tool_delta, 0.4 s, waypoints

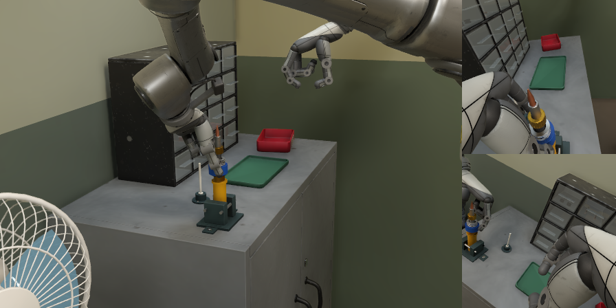R 165 228 1217, -6 97 -24, -97 0 23, 15, tips 16 28 122, 17 73 124, 6 47 80, -11 44 71. L -34 344 1034, 39 92 3, 8 0 -100, 20, tips 14 -26 134, 16 -74 135, 7 -49 67, -11 -47 60. Base. Camera 1364, -1 30 95, 100 2 0

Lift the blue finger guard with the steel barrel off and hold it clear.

R500500500500500500499t500500500i500500500m500500500r500501500 L502499496500500500485t499489497i501510498m500500500r500501500 B500500500
